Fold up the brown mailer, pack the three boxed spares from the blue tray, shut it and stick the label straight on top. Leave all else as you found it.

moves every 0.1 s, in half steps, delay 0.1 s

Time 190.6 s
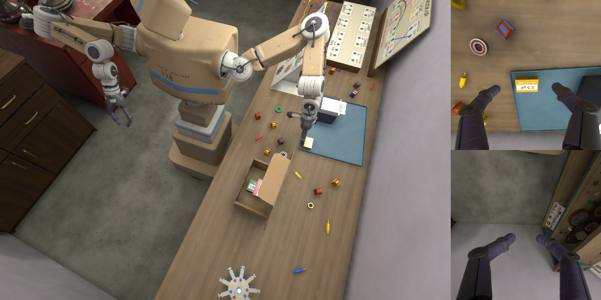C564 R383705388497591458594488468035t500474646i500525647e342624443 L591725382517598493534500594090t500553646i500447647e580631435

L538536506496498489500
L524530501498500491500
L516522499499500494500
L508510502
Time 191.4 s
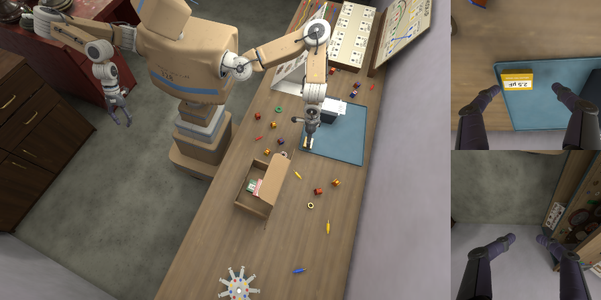C564 R383705388497591458594488468035t500474646i500525647e342624443 L600733382524597492533500594090t500553646i500447647e583636434

L499502504500502500500
L497508504
L495512503500502500500
L497514504500502500500
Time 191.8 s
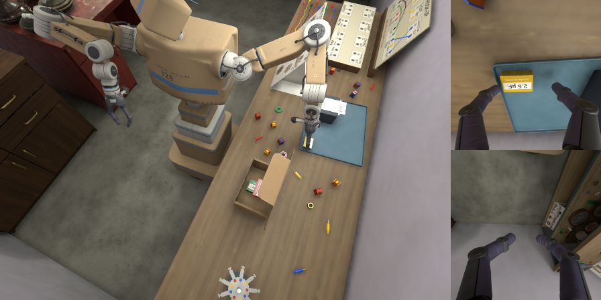C564 R383705388497591458594488468035t500474646i500525647e342624443 L599735382524597491534500594090t500553646i500447647e583636434

L498510508
L502504511
L503502513
L503504513i500501500
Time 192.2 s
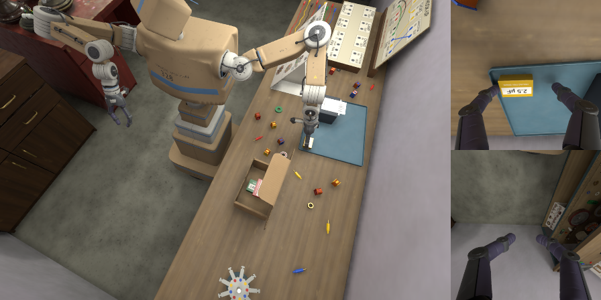C564 R383705388497591458594488468035t500474646i500525647e342624443 L599737384524597491535500594090t500553646i500447647e583637434

L502504511
L501504506
hold
L499498504
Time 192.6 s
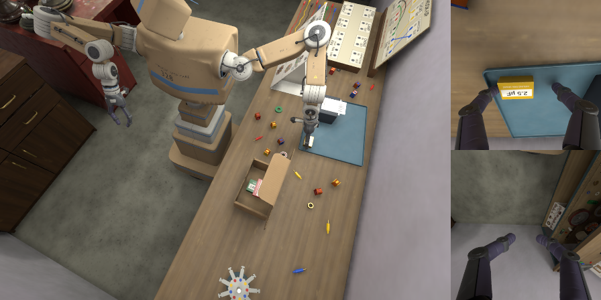C564 R383705388497591458594488468035t500474646i500525647e342624443 L600739385524597491535500594090t500553646i500447647e583638435

hold
hold
Lt500494500i500505500
Lt500488500i500511500
Li500511500
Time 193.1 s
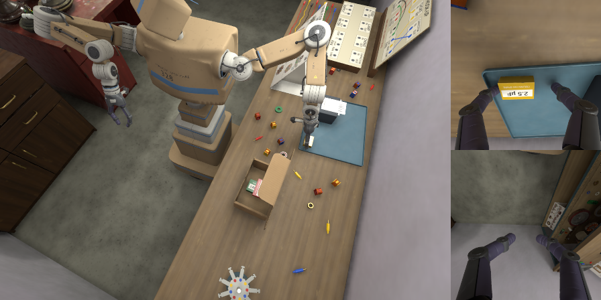C564 R383705388497591458594488468035t500474646i500525647e342624443 L600738385524597491535500594084t500550646i500450647e583638435

L498498500t500493500i500511500
Lt500496500i500512500
L500496502t500496500i500512500
Lt500490500i500506500
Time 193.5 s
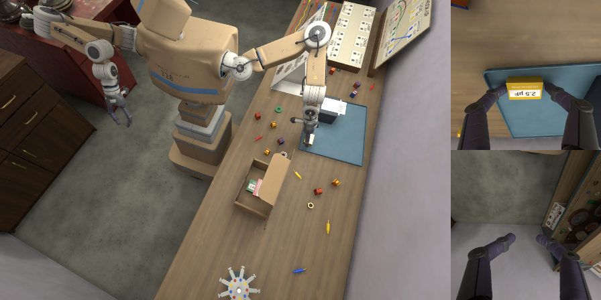C564 R383705388497591458594488468035t500474646i500525647e342624443 L600739385524597491535500594060t500540646i500464647e583638434

Lt500490500i500506500
Lt500498499i500506498
Lt500496498i500516496
Lt500492498i500521495
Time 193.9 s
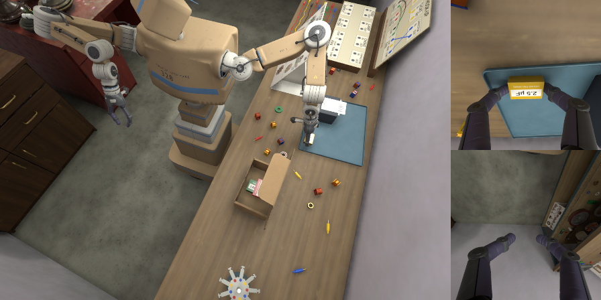C564 R383705388497591458594488468035t500474646i500525647e342624443 L600738385524597491535500594054t500537646i500466647e583638434

L498498500t500489498i500517496
Lt500487498i500516496
L498496500
L498496498
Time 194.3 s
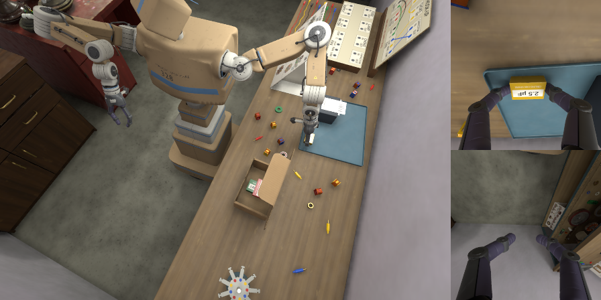C564 R383705388497591458594488468035t500474646i500525647e342624443 L600739385524597491535500594052t500538646i500469646e583638434

L496496497
hold
hold
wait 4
L498490500
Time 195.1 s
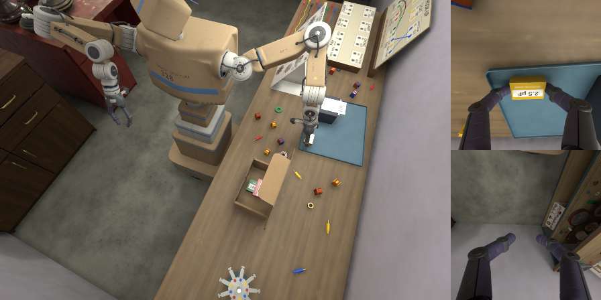C564 R383705388497591458594488468035t500474646i500525647e342624443 L600739384524597491535500594052t500538646i500469646e584638433

L494478499
L480462496501502504500
L465450491504502509500
L441444479505502513500
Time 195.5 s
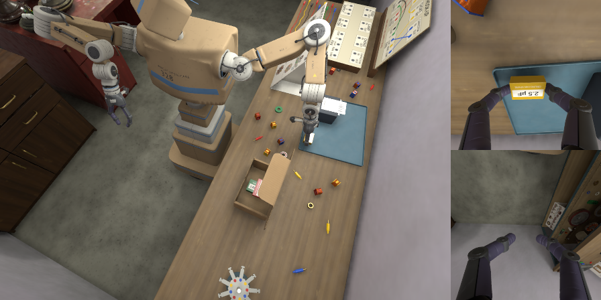C564 R383705388497591458594488468035t500474646i500525647e342624443 L597733383522597492535500593052t500538646i500469646e583636434

L420446473505504513500
L405450468505504513500
L399456465503504513500
L396458460504504511500e485478444
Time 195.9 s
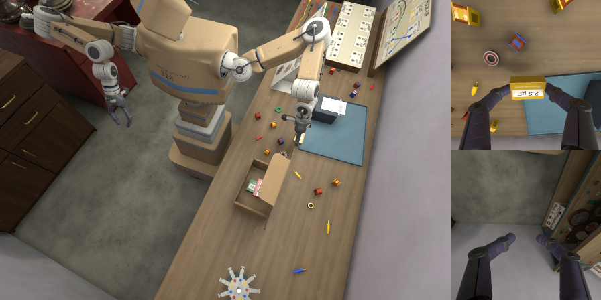C564 R383705388497591458594488468035t500474646i500525647e342624443 L580723377513599495538500593052t500538646i500469646e581632430

L396462458502504509500e479474434
L398470450500504502500e472476419
L400478440497504495500e458474406
L404486431494504491500e440470394
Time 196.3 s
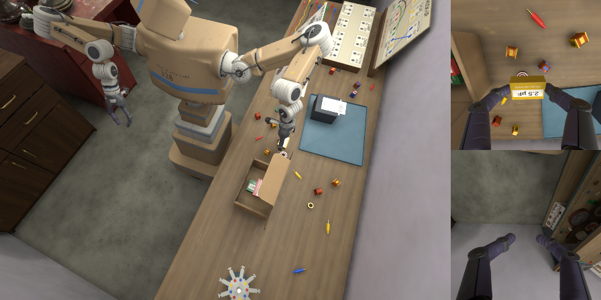C564 R383705388497591458594489468035t500474646i500525647e342623443 L560716367511599496540500592052t500538646i500469646e577627417

L412492424492504488500e422468392
L424498415492502488500e411472398
L436502405492502488500e412492402
L449504400493502492500e429516412
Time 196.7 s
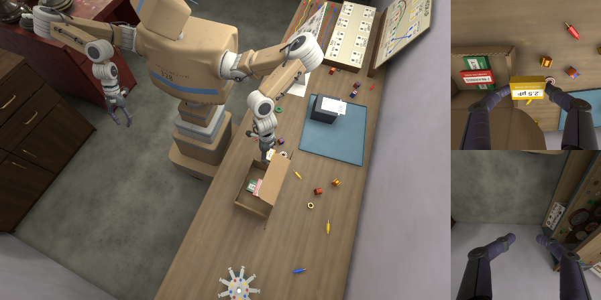C564 R383705388497591458594488468035t500474646i500525647e342623443 L543716350520598492542499591052t500538646i500469646e561620395

L459504395495500495500e440530418
L468506399e441532429
L472510408e446536438
L484526429e464542449
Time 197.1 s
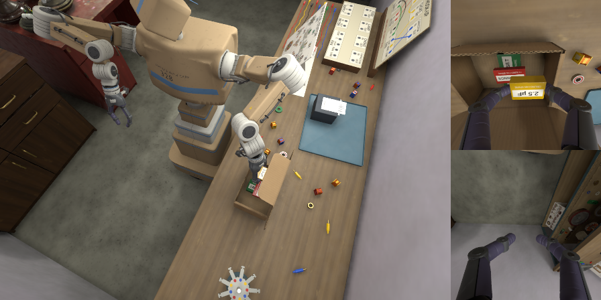C564 R383705388497591458594488468035t500474646i500525647e342623443 L534718329524597491542498591052t500538646i500469646e547625378

L496540452
L505546475
L506544489
L504530499
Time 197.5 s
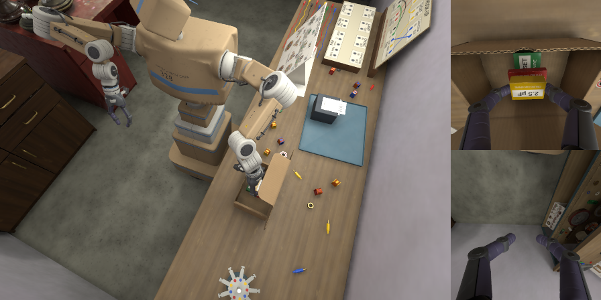C564 R383705388497591458594488468035t500474646i500525647e342623443 L533726320524597490542499591052t500538646i500469646e541632370

L502516500
L500506502
hold
hold
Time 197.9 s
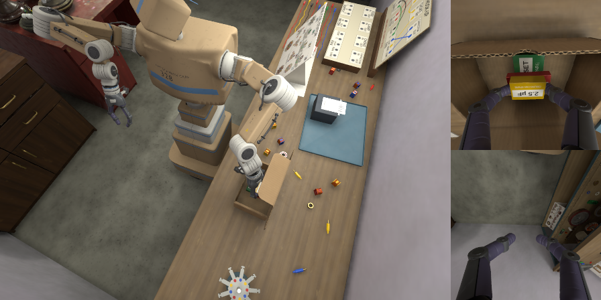C564 R383705388497591458594488468035t500474646i500525647e342623443 L534730320524597490542499591052t500538646i500469646e542635368

hold
L500494502t500494499i500508499
L500492502t500501500i500501500
L500486502t500502500i500498500
L499480504t500504500i500496500
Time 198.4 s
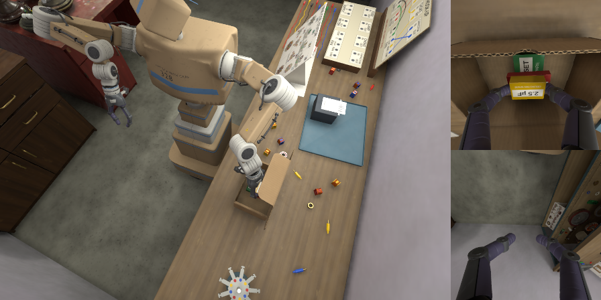C564 R383705388497591458594488468035t500474646i500525647e342623443 L534730320524597490542500591055t500539646i500468647e542635368

L497466505t500507500i500489500
L490452510500502500500
L476436519499508504500t500501500
L461430531498516510500
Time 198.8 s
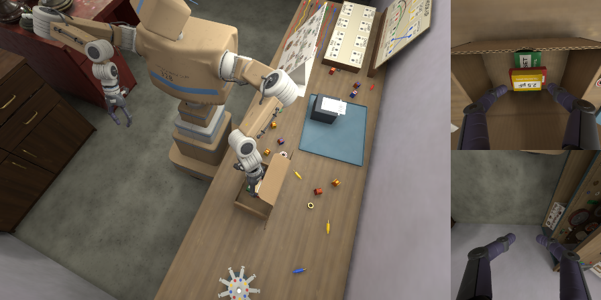C564 R383705388497591458594488468035t500474646i500525647e342623443 L532723321523597489543500590071t500546646i500459647e542631370

L444432543496530518500i500499500
L432440553495544525500
L427448558493552531500
L427454556493556533500
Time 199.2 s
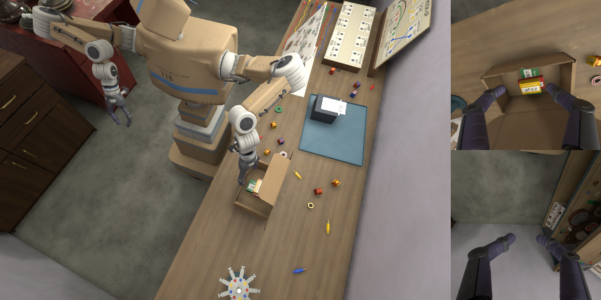C564 R383705388497591458594488468035t500474646i500525647e342623443 L520710330506598482563510577070t500544646i500457647e549625379

L428458552493558533500
L430458551495560536500
L433458549495558536500
L435462546495556532500
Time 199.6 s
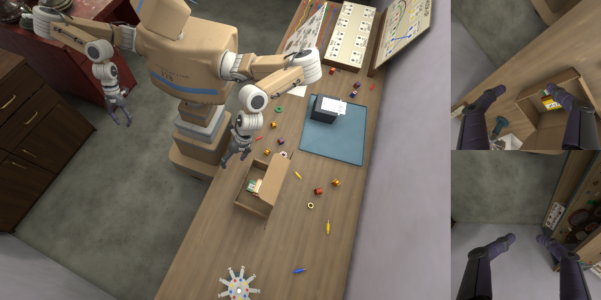C564 R383705388497591458594488468035t500474646i500525647e342623443 L505701340475595481583531546070t500544646i500457647e563628388

L448470536495544525500
L464478525496530518500
L481486514500516512500
L492492507501506504500
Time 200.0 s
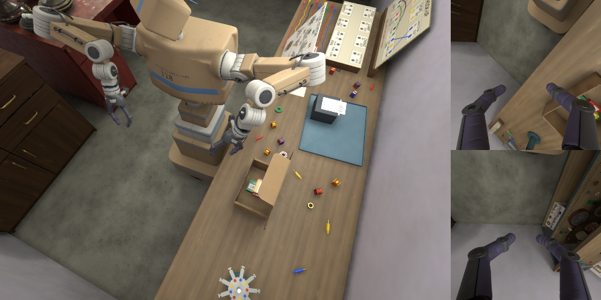C564 R383705388497591458594488468035t500474646i500525647e342623443 L495696346456589487587546520070t500544646i500457647e569633391

hold
hold
B500500501
B505496510
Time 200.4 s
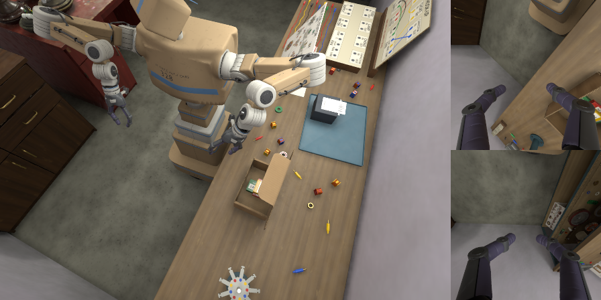C564 R383705388497591458594488468035t500474646i500525647e342623443 L495696347455588488586547520070t500544646i500457647e570633391

B513488526
B523480544
B530475557
B534472565
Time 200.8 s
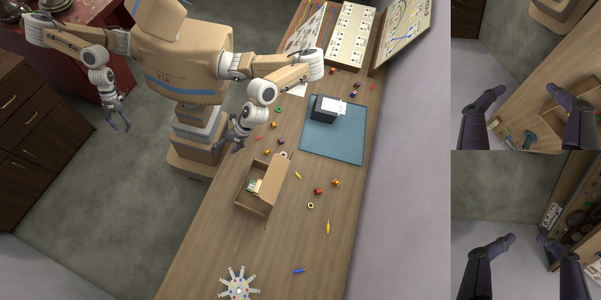C564 R383705378501591458597488477035t500474646i500525647e338624433 L497696347456588485584547527070t500544646i500457647e568633396

B534472565
B531475560
B524480546
B515487529
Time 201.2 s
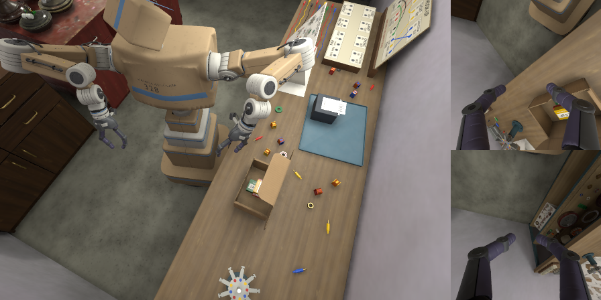C564 R383706358508591459599488494035t500474646i500525647e330623403 L502696347459588477578547542070t500544646i500457647e564634409

B506495513
B503498510
B504496516
B507492528
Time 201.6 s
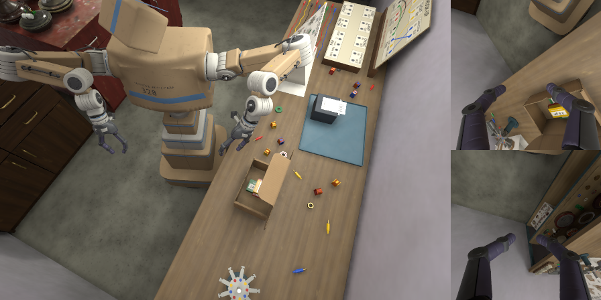C564 R385705354510591459599488499035t500474646i500525647e329623394 L504696348460588475576547545070t500544646i500457647e562634413

B511490539
B513488548
B516486558
B518484566
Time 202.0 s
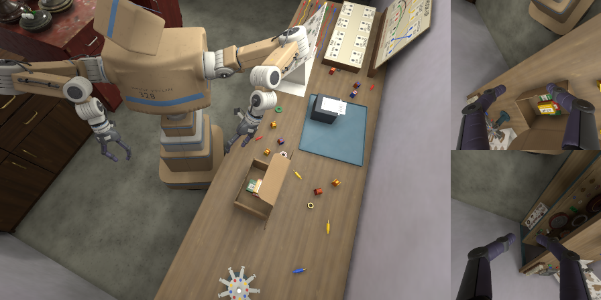C564 R392705344515591460599488510035t500474646i500525647e331623379 L510696352464588471570547554070t500544646i500457647e560633422

B521482573
L498498502 B522481578
B523480581
B524479584
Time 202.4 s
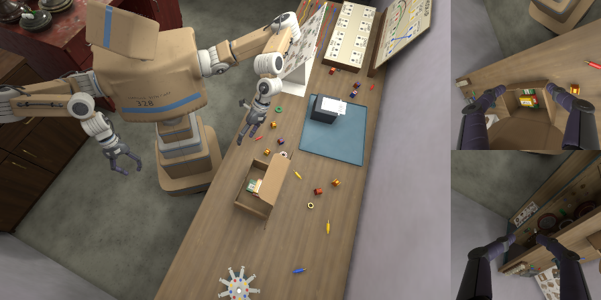C564 R406705330523591464594488531035t500474646i500525647e339623353 L521696363471588464557547567070t500544646i500457647e555634441

B524479585
B523480583
B523481581
B522481579
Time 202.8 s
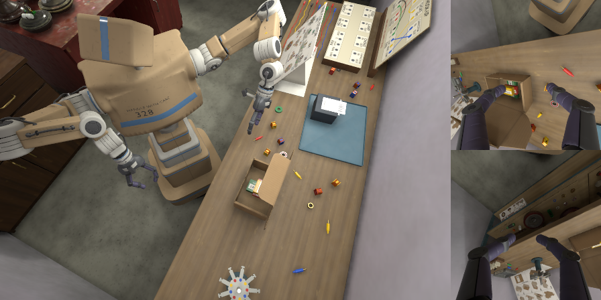C564 R426705318531591471584488552035t500474646i500525647e355623324 L529696378480588458539547579070t500544646i500457647e544634461

B521482573
B519484566
B517485559
B514487551
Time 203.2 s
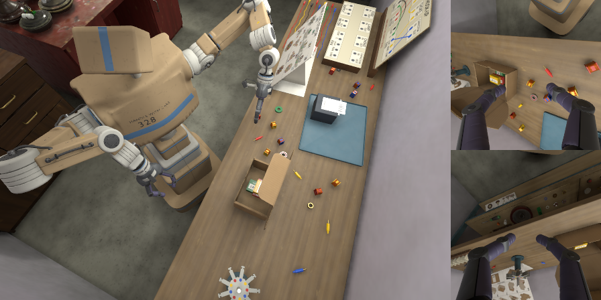C564 R445705311536591478572488569035t500474646i500525647e375623302 L533696391489588455522547586070t500544646i500457647e530634477

B511490542
B508492532
B505495521
B503497510
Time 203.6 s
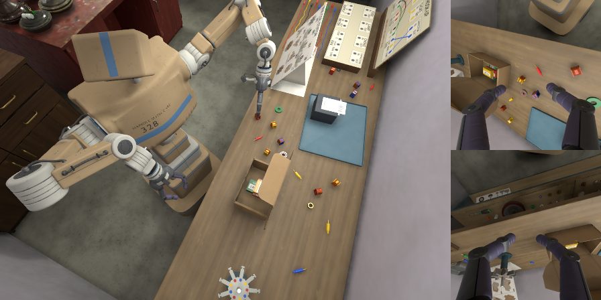C564 R456705310538591482564488576035t500474646i500525647e389623292 L535696399494588454513547588070t500544646i500457647e521634484

B504496509
B510490522
B519482540
B527475556
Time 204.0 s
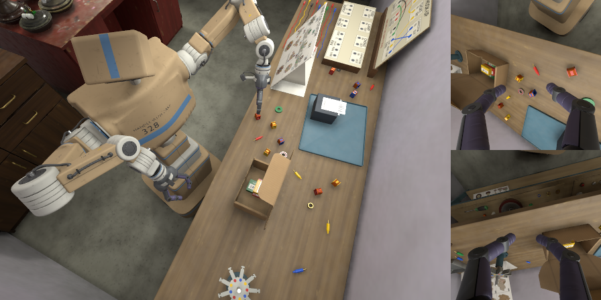C564 R460705309539591484560489579035t500474646i500525647e393623288 L535696401497588453508547588070t500544646i500457647e517634486

B531471564
B532470568
B530472563
B525477553
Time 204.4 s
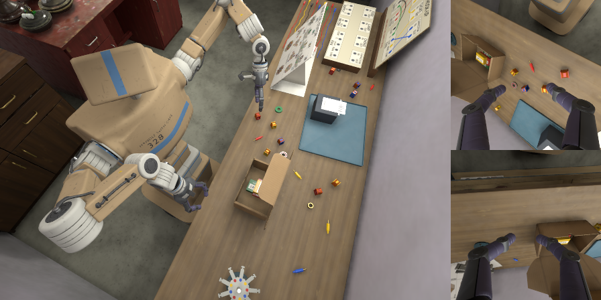C564 R479706301541591491545488589035t500474646i500525647e416624270 L535696405505589454492547588070t500544646i500457647e503633486

B519483539
B510491520
hold
hold
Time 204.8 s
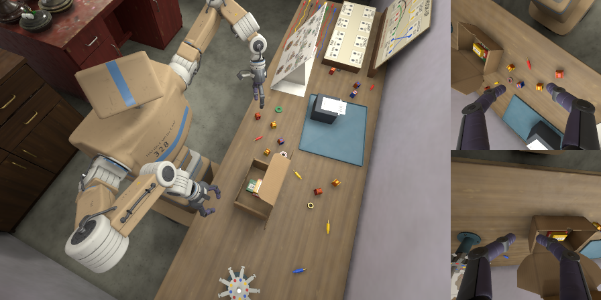C564 R489706298542591495536488593035t500474646i500525647e432623261 L535696408510589454484546587070t500544646i500457647e494634486

hold
hold
hold
hold
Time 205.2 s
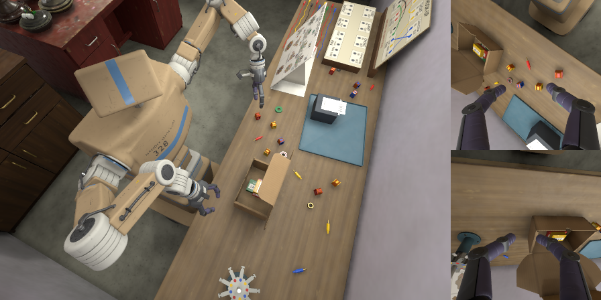C564 R489705299542591495536488593035t500474646i500525647e432623261 L535696409509588454484547587070t500544646i500457647e494634485

hold
hold
L498496500
L501496504498500500500
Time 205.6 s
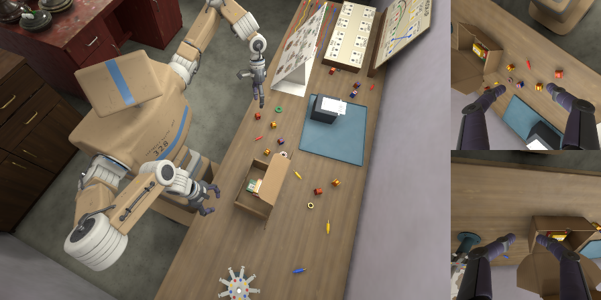C564 R489705299542591495536488593035t500474646i500525647e432623261 L535696409509588454484547587070t500544646i500457647e494634485

L506494509496500497500
L509490516495500497500e489506512
L514488523491500494500e484510517
L517488528489502494500e483518523
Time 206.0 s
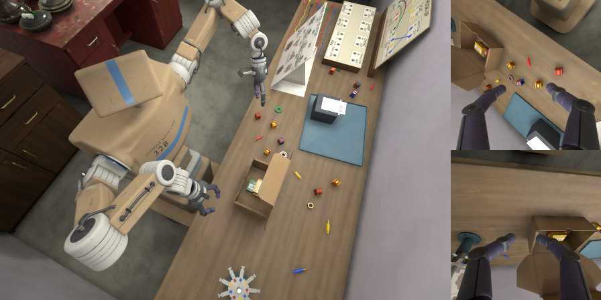C564 R489705299542591495536488593035t500474646i500525647e432623261 L537695411511587451485550585070t500544646i500457647e493635487

L518488530485504493500e483526525
L520490533483504492500e480532528
L520492533482506490500e482540529
L519496528480510488500e484546527
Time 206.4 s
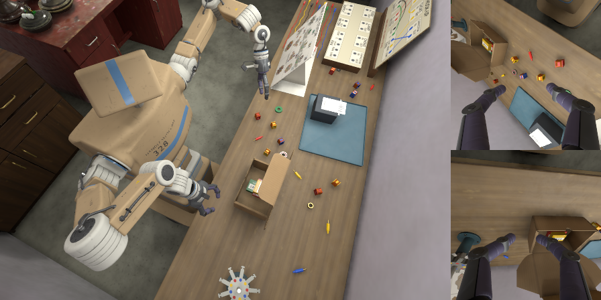C564 R489705299542591495536488593035t500474646i500525647e432623261 L542693418514580442490560580070t500544646i500457647e489641493

L518498522476512487500e489554524
L518502514475514484500e494558519
L516508501473520482500e503564513
L517512489473524480500e515568507
